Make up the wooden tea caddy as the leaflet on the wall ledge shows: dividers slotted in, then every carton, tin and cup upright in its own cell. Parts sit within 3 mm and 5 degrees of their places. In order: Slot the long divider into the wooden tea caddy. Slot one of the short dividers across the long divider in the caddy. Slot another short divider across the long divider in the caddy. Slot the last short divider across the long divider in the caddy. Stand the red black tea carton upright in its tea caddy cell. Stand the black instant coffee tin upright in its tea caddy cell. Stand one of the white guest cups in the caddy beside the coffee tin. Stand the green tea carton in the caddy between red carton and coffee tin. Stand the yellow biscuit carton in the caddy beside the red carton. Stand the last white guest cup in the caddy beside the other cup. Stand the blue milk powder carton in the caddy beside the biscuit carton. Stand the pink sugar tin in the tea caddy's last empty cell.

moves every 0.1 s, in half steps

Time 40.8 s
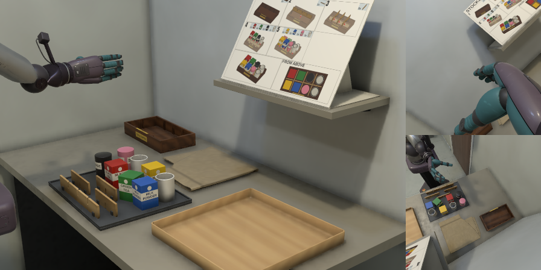C519 R422583669514511598598488487096t515488623i521606624m504606625r487607622l472604602e346534563

R501500498
B502503500
B506512500
R500500500 B511525500
B517537500
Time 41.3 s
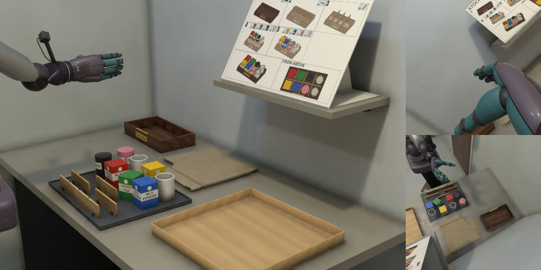C519 R421583675514510598598488487096t515488623i521606624m504606625r487607622l472604602e345534568

B521546500
B525552500
B526556500
B527557500
B526556500
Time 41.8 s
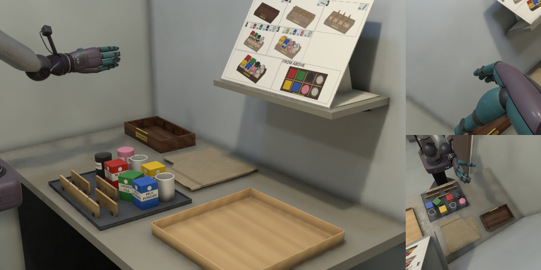C519 R414584707514511598598488487096t515488623i521606624m504606625r487607622l472604602e339534598

B524551500
B520544500
B516534500
B511523500
B505511500
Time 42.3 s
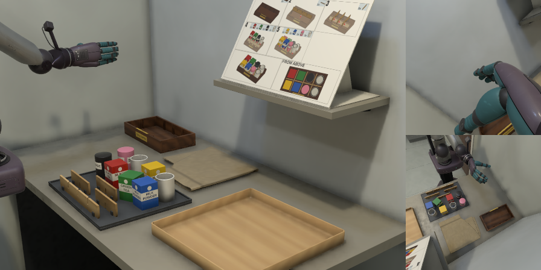C519 R410584728514511598598488487096t515488623i521606624m504606625r487607622l472604602e334534621

hold
hold
hold
hold
hold
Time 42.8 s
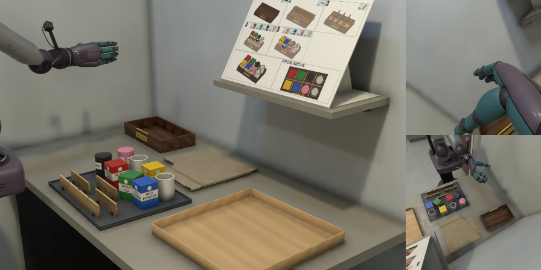C519 R410584727514511598598488487096t515488623i521606624m504606625r487607622l472604602e334534622

hold
hold
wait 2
Ri501500500r500487501l500497502
Ri502500500m501500500r500460494l502476507
Ri502500500m502500500r502440468l506444494
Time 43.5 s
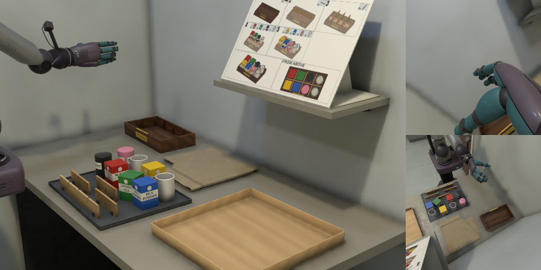C519 R410584728514511598598488487096t515488623i522605624m504606625r487588622l472596606e334534622

Rm502500500r503451451l507440465
Rr503477455l504464454
Rl501493468
Rr500500492l500501486
Rr500501497l501501495
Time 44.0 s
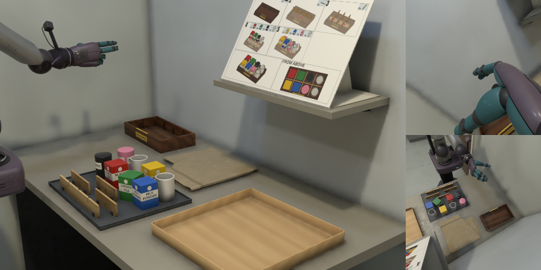C519 R410584728514511598598488487096t515488623i523606624m506606625r490540568l478539562e334534622

hold
Rr500500499e491500506
hold
Re482500512
hold
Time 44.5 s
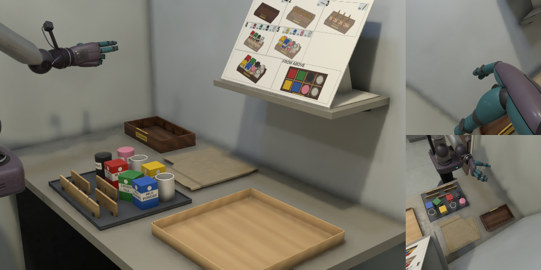C519 R410584728514511598598488487096t515488623i523606624m506606625r490540566l479539560e332534623

Re481502514
Re480502513
Re478502516
Re479502515
Re478502516
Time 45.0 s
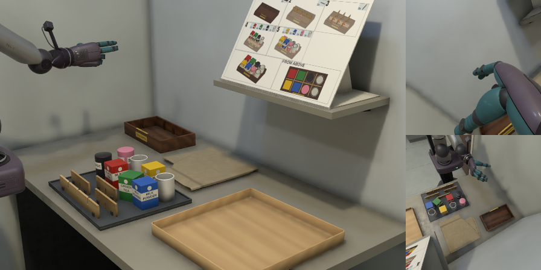C519 R410583728514511598598488487096t515488623i523606624m506606625r490540566l479539560e328534626

Re476504518
Re475504520
R500502493t500506501i500491501m500493500
R501512477494496498500t500512501i500485501m500488500
R500528455488492497500t500514501i501487500m500488500
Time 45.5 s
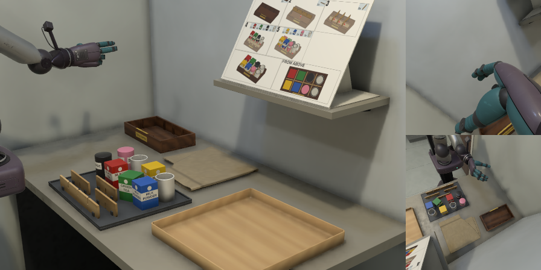C519 R410584727514511598598488488089t515494624i523596626m506599625r490540566l479539560e324535629

R500546426478488493500t500513500i501489500m500488500
R500562405474484493500t500512500i500488500m500488500
R499572390469482492500t500513500i500487500m500488500e470508495
R499578383467480493500t500512500i500488500m500488500e478506505
R498580382465480492500t500511500i500489500m500488500e489502514
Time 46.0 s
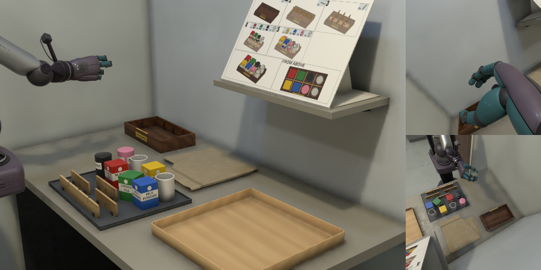C519 R410596709505528596598481500049t515515624i524576625m506580625r490540566l479539560e318536627

R496582384464478493500t500509500i500495500m500489500
R494582384464478493500t500502500i500496500m500495500
R494582384464478493500t500503500m500497500
R495582382465478492500t500501500
R496580384465478492500t500509498i499496499m500495498r500500498l500500498
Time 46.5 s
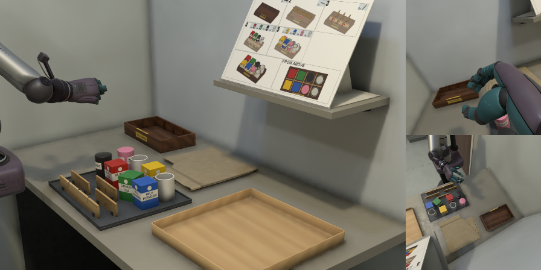C519 R408614684494551586596478519032t515522624i524569625m506570625r490540566l479539560e323535631

R498580385465478492500t500503499i500498499m500498499r500500499l500500499
R498578385463480491500t500500501i500501500m500501500r500500501
R498580385463480491500t500497501r500500501l500500501
R497580386464478489500
R497580386465478492500
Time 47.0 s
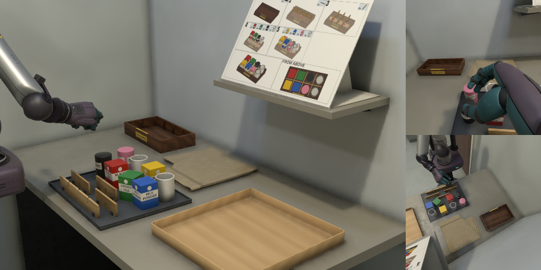C519 R408631660487571570590479538030t515524624i524569625m506569625r490540566l479539560e341533631

R497578386465478492500
R497576391467480493500
R496570400469482492500
R497558420475484494500
R497542441482488495500
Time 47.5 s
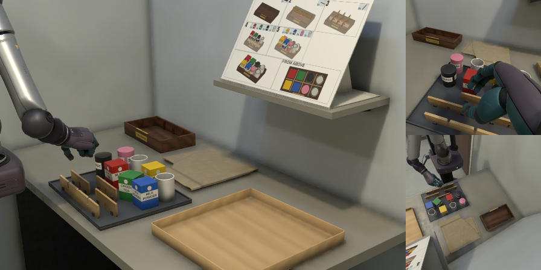C519 R407646638483585550583484553030t515524624i524569625m506569625r490540566l479539560e359535626

R498524466
R499510483494498498500
hold
hold
hold
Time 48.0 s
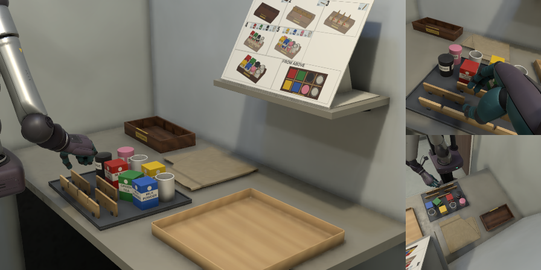C519 R407649634483587546581486556030t515524624i524569625m506569625r490540566l479539560e362536624

R503516492497500498500t500505500i500496500m500496500
R504534483493502496500
R508558472490502494500t500505500i500496500m500496500
R510574466488502492500t500501500i500499500m501500500e570528457
R509576468488502492500t500507498i500497499m500497499r500500499l500500499
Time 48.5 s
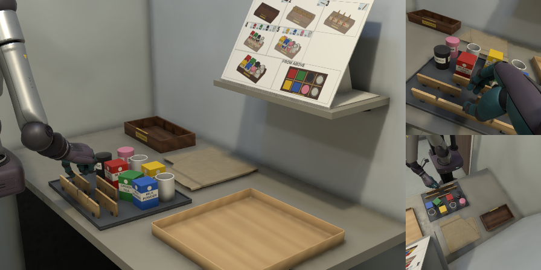C519 R408657630486590542581486556021t515529624i524565625m506565625r490540566l479539560e369538621

R506572475490502494500t500502500i500498500m500497500r499500500l501500500
R504558486t500506498i500497499m500497499r500500499l500500499
R503546495t501512496i499494498m500494498r500500497l500500497
R501528498t500501500i499500500m500499500r500501500l500499500
Rt500503500i500499500m500498500r500501499l500500499
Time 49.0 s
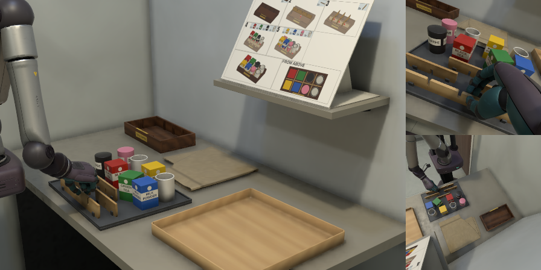C519 R409669627489592538582487556005t516540621i523560624m506560623r490540564l479539558e381544614

Rt500501500i500499500r500500497l501501498
Rt500493502i501502501m500502501r500500502l500500501
Rr500500502l500500502
Rr500500502l500500502
Rr500500501l500500501
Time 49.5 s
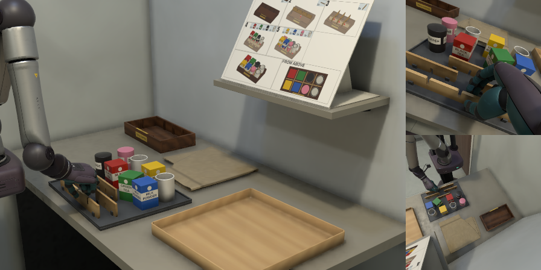C519 R409669627489592538582487556016t515531624i524562625m506562625r490540565l478539559e381544613

Rt500505500i500496500m500496500
R500502500
Rt500505500i500495500m500496500
R500504500t500504500i500495500m500496500
Rt500504500i500495500m500496500
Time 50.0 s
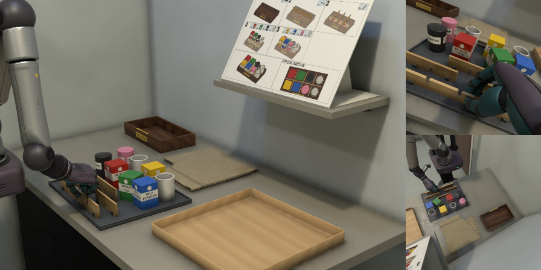C519 R409670627489592538582487556006t515537624i524557625m506557625r490540566l478539559e381544613

R498502499t500505500i500495500m500496500
Rt499500500i499500500m500498500
Rt500507497i499496498m500498498r500500499
Rt501514494i498493497m499495497r500500497l501500497
Rt502519493i498491497m499493497
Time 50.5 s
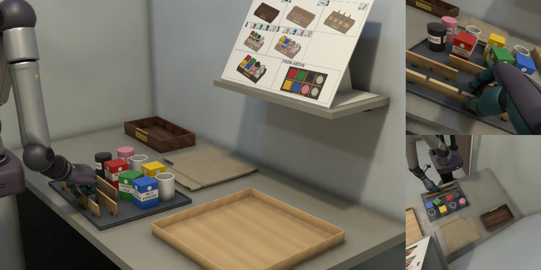C519 R409670627489592538582487556002t515538624i524555625m506555625r490540565l479539559e382545613

Rm499493497r500500497
Rt502517494r500500497l501501497
Rt502516494i498491496r500500497
R499486502501500498500r500500497l500501498
R499464502r500500497l500500498
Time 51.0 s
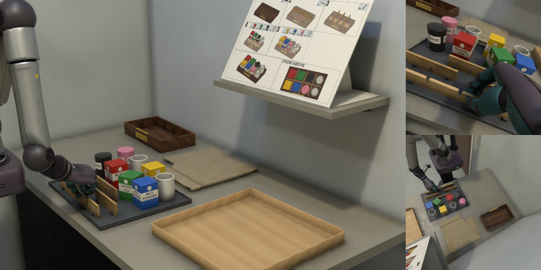C519 R409670627489592538582486556001t515539624i523555625m506555625r490540560l479540554e381545613

R501432510502502497500
R505404522503504495500r500501498l500501498
R513394546503504495500
R522400573506504494500
R530420598506504494500r499501499l500501499
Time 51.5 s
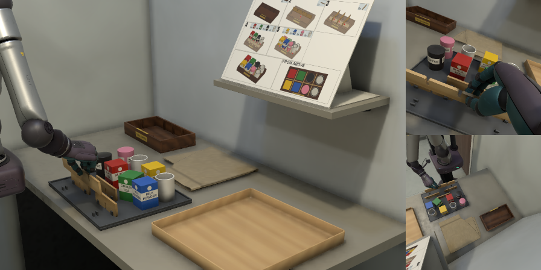C519 R412653633493591540582483554001t515539624i523555625m506555625r491541557l479541552e362536624

R535442615506504494500
R539464625506504494500
R541480629503504495500r500501499
R542494631503504495500
R540502633503504495500
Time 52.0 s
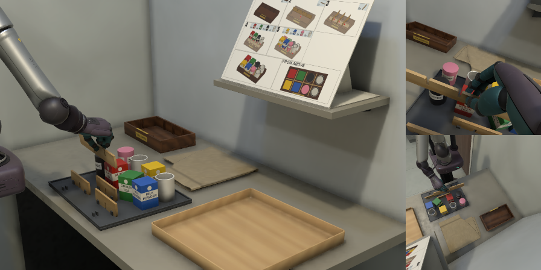C519 R420645658497590543583478552001t515539624i523555625m506555625r490542556l478542551e352534630

R540508633505504496500
R540510633505504496500
R543510632505504496500
R543510632504504493500
R543510632503504495500
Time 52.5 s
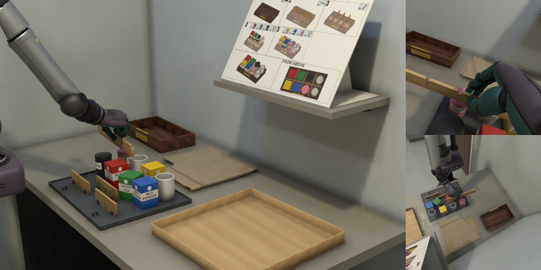C519 R429646685500589545583475549001t515539624i523555625m506555625r490542556l478542551e361535634

R542510634501504498500
R542510634499502502500
R542510634497500505500
R545510634495498508500
R545510634494496510500
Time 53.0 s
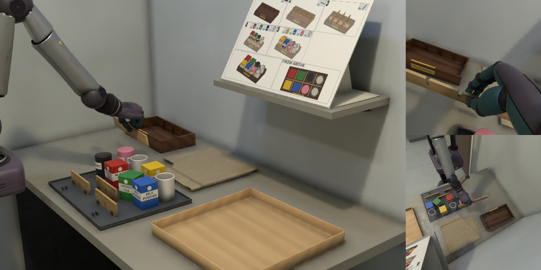C519 R437649713499590544584477549001t515539624i523555625m506555625r490542556l478542551e374540643

R545508634494496510500
R545506634493496507500
R544506631493498507500
R544508631496498507500
R545508629496498507500
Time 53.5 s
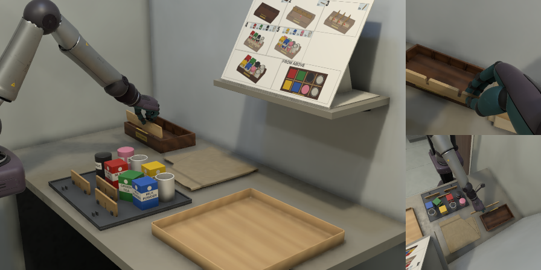C519 R446651741492592539584485552001t515539624i523555625m506555625r490542556l478542551e390550651

R547510630496498507500
R545512626496498507500
R541516621495498508500t501516494i499492497m500493496r500501500
R533520600495498508500
R526522574494498510500
